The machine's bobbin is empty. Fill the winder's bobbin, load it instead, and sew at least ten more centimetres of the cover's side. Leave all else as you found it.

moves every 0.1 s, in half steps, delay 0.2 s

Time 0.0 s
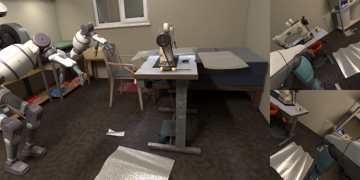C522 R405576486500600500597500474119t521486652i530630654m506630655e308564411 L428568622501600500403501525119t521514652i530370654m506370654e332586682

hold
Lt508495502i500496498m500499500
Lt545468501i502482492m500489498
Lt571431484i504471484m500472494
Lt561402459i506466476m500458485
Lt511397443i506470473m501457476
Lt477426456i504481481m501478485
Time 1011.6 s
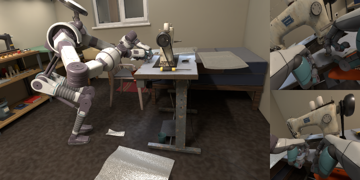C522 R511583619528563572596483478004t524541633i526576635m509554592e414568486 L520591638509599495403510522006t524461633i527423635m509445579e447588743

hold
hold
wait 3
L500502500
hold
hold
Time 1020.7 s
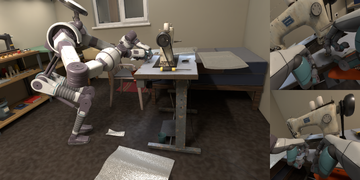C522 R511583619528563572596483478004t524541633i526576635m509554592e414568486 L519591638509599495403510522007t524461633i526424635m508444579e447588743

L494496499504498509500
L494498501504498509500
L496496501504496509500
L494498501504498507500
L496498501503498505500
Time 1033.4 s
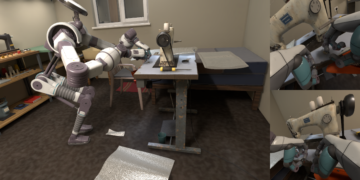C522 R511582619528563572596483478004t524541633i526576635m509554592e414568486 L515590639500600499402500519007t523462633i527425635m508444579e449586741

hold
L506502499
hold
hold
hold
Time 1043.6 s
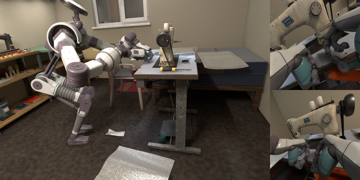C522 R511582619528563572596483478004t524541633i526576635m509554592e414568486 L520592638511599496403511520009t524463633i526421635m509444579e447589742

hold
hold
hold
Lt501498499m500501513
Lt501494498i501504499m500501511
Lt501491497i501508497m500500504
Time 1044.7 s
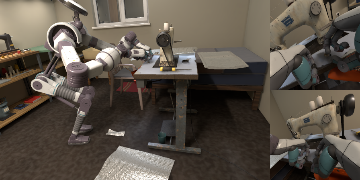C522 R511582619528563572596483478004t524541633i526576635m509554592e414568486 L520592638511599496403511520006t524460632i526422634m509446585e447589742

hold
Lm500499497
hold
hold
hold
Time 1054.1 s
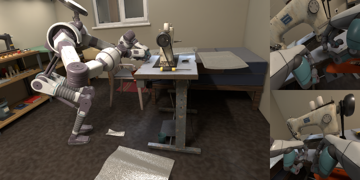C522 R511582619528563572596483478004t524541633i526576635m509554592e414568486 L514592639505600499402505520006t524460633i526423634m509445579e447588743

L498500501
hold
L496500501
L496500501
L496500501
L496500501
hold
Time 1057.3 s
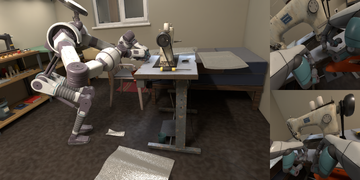C522 R511582619528563572596483478004t524541633i526576635m509554592e414568486 L513592639505600499402505520006t524460633i526423634m509445579e447588743

hold
hold
L502502500
hold
hold
L504502499
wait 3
L504502499
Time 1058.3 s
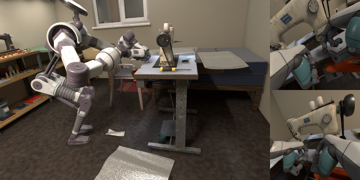C522 R511582619528563572596483478004t524541633i526576635m509554592e414568486 L513592639505600499402505520007t523461633i527423634m509445579e447588743

hold
hold
L504500499
L507500498
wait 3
L504500499
hold
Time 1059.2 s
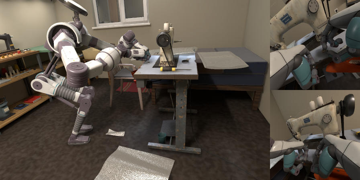C522 R511582619528563572596483478004t524541633i526576635m509554592e414568486 L514592639505600499402505520007t523462633i527424634m509445579e447588743

hold
L504498499
hold
hold
L504498499
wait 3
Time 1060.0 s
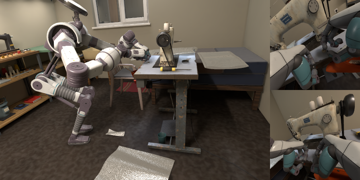C522 R511582619528563572596483478004t524541633i526576635m509554592e414568486 L514592639505600499402505520007t523462633i527424634m509445579e447588743

L504498499
hold
L507498498
hold
hold
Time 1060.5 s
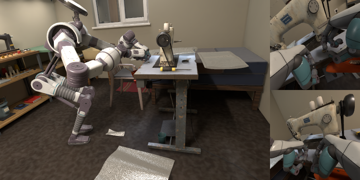C522 R511582619528563572596483478004t524541633i526576635m509554592e414568486 L514592639505600499402505520007t523462633i527424634m509445579e447588743

L504500499
hold
hold
L504498499
hold
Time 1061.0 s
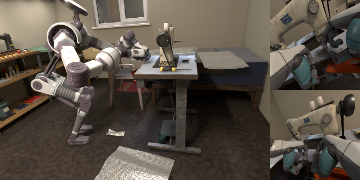C522 R511582619528563572596483478004t524541633i526576635m509554592e414568486 L514592639505600499402505520007t523462633i527424634m509445579e447588743

hold
hold
L504498499t503489496i501507497
hold
hold
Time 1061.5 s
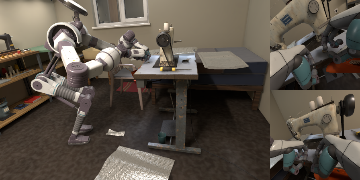C522 R511582619528563572596483478004t524541633i526576635m509554592e414568486 L514592639505600499402505520007t523462633i527424634m509445579e447588743

L504498499
hold
hold
hold
L506500499
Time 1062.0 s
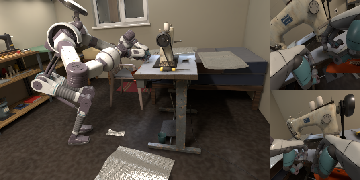C522 R511582619528563572596483478004t524541633i526576635m509554592e414568486 L514591639505600499402505520007t524462633i527424634m509445579e447588743

hold
L507498498
hold
hold
L502502500
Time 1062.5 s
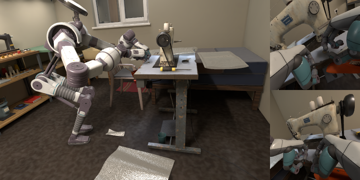C522 R511582619528563572596483478004t524541633i526576635m509554592e414568486 L514591639505600499402505520007t524462632i527424634m509445579e448587742

hold
hold
L502498499
R500500498 L504496499
L507496498
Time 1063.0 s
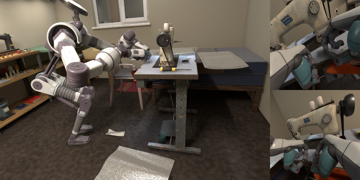C522 R511582619528563572596483478004t524541633i526576635m509554592e414568486 L515591639505600499402505520007t525461633i526423634m509445579e448587742

L506496499
hold
L502498500
hold
hold
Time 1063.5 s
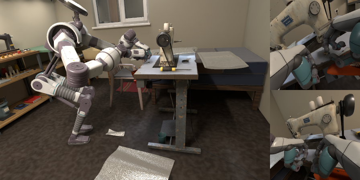C522 R511582619528563572596483478004t524541633i526576635m509554592e414568486 L516590639505600499402505520007t525461633i526423634m509445579e448587742

hold
L500498498
L502496499
hold
L502496500
L502494500
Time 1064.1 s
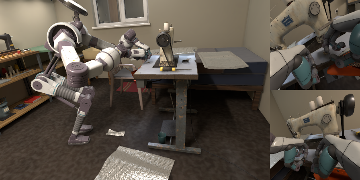C522 R511582619528563572596483478004t524541633i526576635m509554592e414568486 L516589639505600499402505520007t525461633i526423634m509445579e449587741

L502494499
hold
hold
Lt501491497
hold
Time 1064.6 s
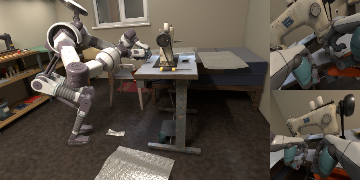C522 R511582619528563572596483478004t524541633i526576635m509554592e414568486 L516589638505600499402505520007t525461633i526423634m509445579e449586741

hold
L501500502491500502500e491502512
L502500507483500504500
L504500509478500505500
L502502507476500505500
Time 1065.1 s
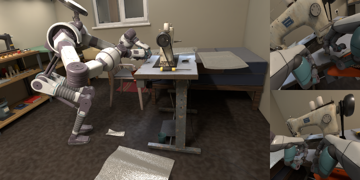C522 R511582619528563572596483478004t524541633i526576635m509554592e414568486 L516588639503600494402505520007t524461633i526423634m509445579e448587743

L503502505476500507500
L502502507478500507500
L502502507478500507500
L502502507478500505500
L501504506478500505500
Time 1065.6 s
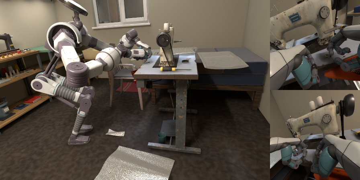C522 R511582619528563572596483478004t524541633i526576635m509554592e414568486 L517589639498597476402503519007t524461633i526423634m509445579e441593747

L502502507478498505500
L502504507478498507500
L502504507478500507500
L502504507478500507500
L503504505476500507500
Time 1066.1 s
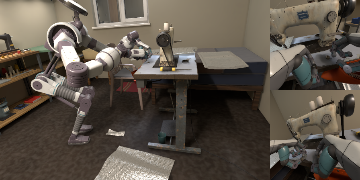C522 R511582619528563572596483478004t524541633i526576635m509554592e414568486 L517589640493591458402501518007t524461633i526423634m509445579e434599749

L501504504476500505500
L501504504478500505500
L501504504478500505500
L503506505478500507500
L503506505478500507500e474520504
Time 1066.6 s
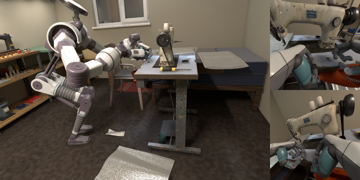C522 R511582619528563572596483478004t524541633i526576635m509554592e414568486 L517589641489581442402500519007t524461633i526423634m509445579e427605750

L501504504478498505500
L501502502487498503500
hold
hold
hold
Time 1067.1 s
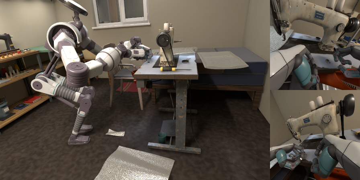C522 R511582619528563572596483478004t524541633i526576635m509554592e414568486 L517590641486570430402498518007t524461633i526423634m509445579e423609750

hold
hold
R504506511
R507510524
R509518541
R511520550
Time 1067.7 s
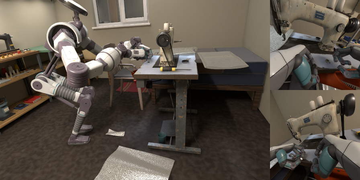C522 R512584622528563572596483478004t524541633i526576635m509554592e416570487 L517590641486570430402498518007t524461633i526423634m509445579e423609750

R512524554
R512522552e535544543
R510520544e530534538
R509514533e522524528 L500500500
R504508517
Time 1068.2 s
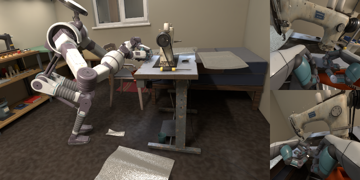C522 R515589634528563572596483479004t524541633i526576635m509554592e424581498 L517590641486570430402498518007t524461633i526423634m509445579e423609750

hold
hold
hold
hold
R500504500
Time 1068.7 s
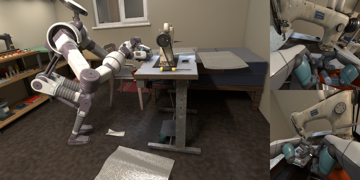C522 R515590636528563572596483478004t524541633i526576635m509554592e426583500 L517590641486570430402498518007t524461633i526423634m509445579e423609750

R500504502
R500506502
R500504502
R500506502
R499504504
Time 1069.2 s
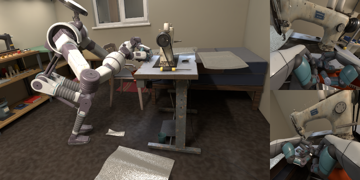C522 R515591636528563572596483478004t524541633i526576635m509554592e425584500 L517590641486570430402498518007t524461633i526423634m509445579e423609750

R500504502 Lt500491497i501509496
hold
hold
hold
R500500502
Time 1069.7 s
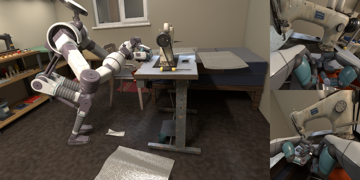C522 R515591636528563572596483478004t524541633i526576635m509554592e425584500 L517590641486570430402498518007t523461633i526423634m509445579e423609750

hold
hold
hold
R501500502
hold
R501502502
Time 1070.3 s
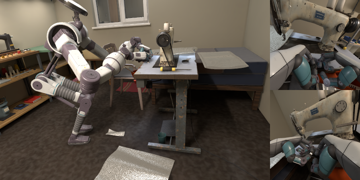C522 R515591637528563572596483478004t524541633i526576635m509554592e426585501 L517590641486570430402498518006t523461633i526423634m509445579e423609750

hold
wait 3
R500502500
hold
hold
hold
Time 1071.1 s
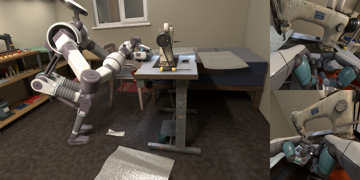C522 R515592637528563572596483478004t524541633i526576635m509554592e426585501 L517590641486570430402498518006t523461633i526423634m509445579e423609750

hold
L500498498
L499498496
L499496496
hold
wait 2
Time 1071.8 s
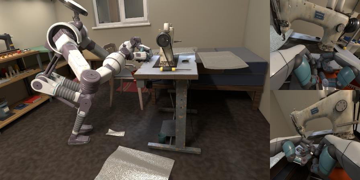C522 R515592637528563572596483478004t524541633i526576635m509554592e426585501 L517589641486570430402498518007t523461633i526423634m509445579e423609750

L500500498
R498500501
L499500498
hold
Lt503491497
hold
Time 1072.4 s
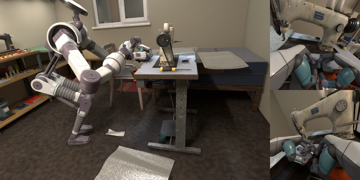C522 R515592637528563572596483478004t524541633i526576635m509554592e426585501 L517589640486570430402498518007t523461633i526423634m509445579e423609750

hold
hold
L500498498
hold
hold
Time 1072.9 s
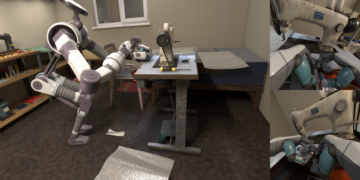C522 R515592637528563572596483478004t524541633i526576635m509554592e426585501 L517589640486570430402498518007t524461633i526423634m509445579e423609750

hold
L500498498
hold
hold
hold
L500498500
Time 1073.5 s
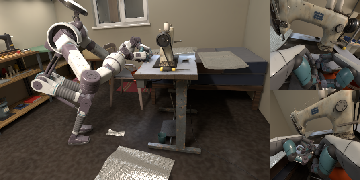C522 R515592637528563572596483478004t524541633i526576635m509554592e426585501 L517589640486570430402498518007t524461633i526423634m509445579e424609750

L500498498
hold
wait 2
L500498500
L500496498
hold
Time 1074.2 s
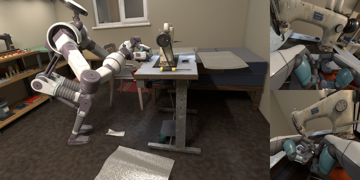C522 R515592637528563572596483478004t524541633i526576635m509554592e426585501 L517588640486570430402498518007t524461633i526423634m509445579e424609750

hold
hold
Ri500499500 L498500500
L498498500
hold
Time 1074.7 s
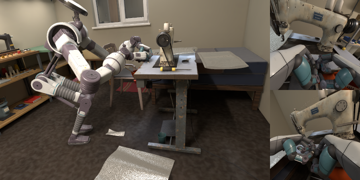C522 R515592637528563572596483478004t524541633i526576635m509554592e426585501 L517588639486570430402498518007t524461633i526423634m509445579e424609749

hold
hold
L500498498
hold
L500498498
hold
